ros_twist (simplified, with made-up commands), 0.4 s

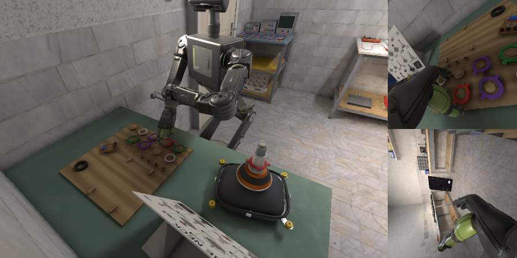R 14 257 173, -93 11 34, -12 80 -59, 96, tips 15 -12 123, 21 106 124, 4 106 125, -13 107 122, -28 104 102. L 451 135 65, 2 1 -100, -82 -57 -3, 82, tips 15 2 125, 24 -95 126, 6 -95 125, -9 -40 66, -22 -39 59. Base. Camera 753 774 650, -47 -63 -62, -79 62 -3

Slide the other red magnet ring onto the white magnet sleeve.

right_twist: {linear: {x: 0.000, y: 0.000, z: 0.000}, angular: {x: 0.00, y: 0.00, z: 0.00}}
right_gripper: {position: 0.096}
right_thumb: {thumb_x: 0.000, thumb_y: 0.000, thumb_z: 0.000}
right_index: {index_x: 0.000, index_y: 0.000, index_z: 0.000}
right_middle: {middle_x: 0.000, middle_y: 0.000, middle_z: 0.000}
right_ring: {ring_x: 0.000, ring_y: 0.000, ring_z: 0.000}
right_little: {little_x: 0.000, little_y: 0.000, little_z: 0.000}
left_twist: {linear: {x: 0.002, y: 0.000, z: -0.022}, angular: {x: 0.00, y: 0.00, z: -0.02}}
left_gripper: {position: 0.070}
left_thumb: {thumb_x: -0.002, thumb_y: -0.013, thumb_z: 0.000}
left_index: {index_x: 0.000, index_y: 0.013, index_z: 0.000}
left_middle: {middle_x: 0.000, middle_y: 0.017, middle_z: 0.000}
left_ring: {ring_x: 0.000, ring_y: 0.000, ring_z: 0.000}
left_little: {little_x: 0.000, little_y: 0.000, little_z: 0.000}
cmd_vel: {linear: {x: 0.000, y: 0.000}, angular: {z: 0.000}}
